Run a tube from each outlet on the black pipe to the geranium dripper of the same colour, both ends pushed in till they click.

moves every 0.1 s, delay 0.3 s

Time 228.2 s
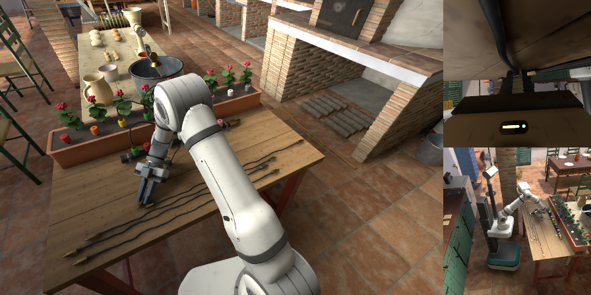C545 R430661339474557422595499468015e480557336

R499491500
R499480500502500501500
R500464500505498501500
R502454502509496501500
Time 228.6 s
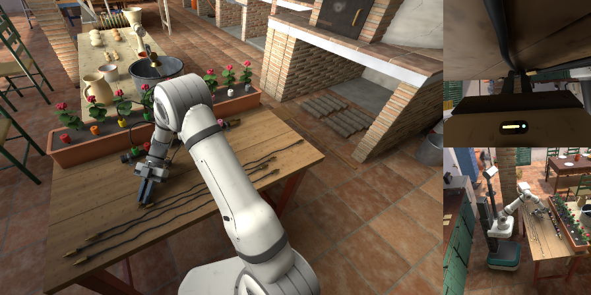C545 R430661339474557422595499468013e481557336

R511451511514493502500
R521454523519491503500
R530465535522490504500
R536476542523489503500
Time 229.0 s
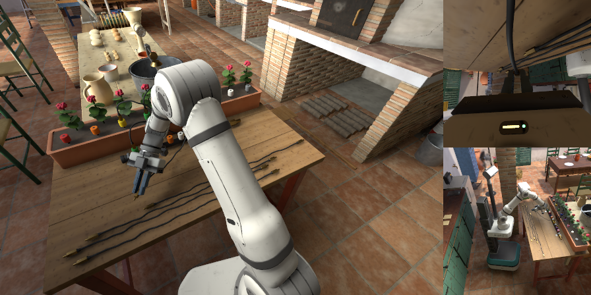C545 R430645339476564427596504472013e485547329

R539485546523489503500
R540490548523489503500
R541495548523489503500
R541497549523489503500
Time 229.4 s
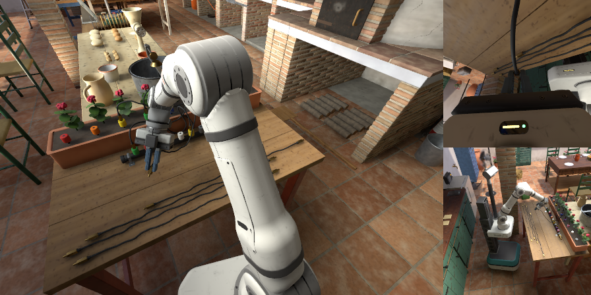C545 R443632355481583447598516490013e496535320

R541497549523489502500
R541497549523490502500
R541498549523490503500
R542498549523489503500
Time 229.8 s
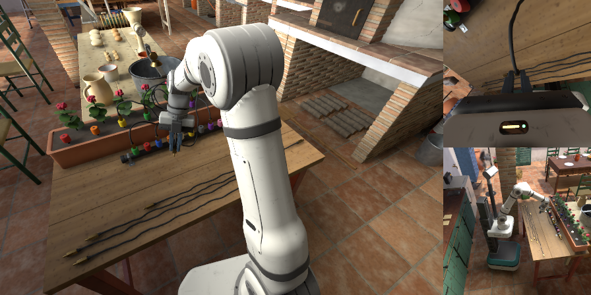C545 R460629375482595474597521512013e505531317

R541498550523489503500
R540498550524490503500
R539500551524490503500
R538503552523490503500
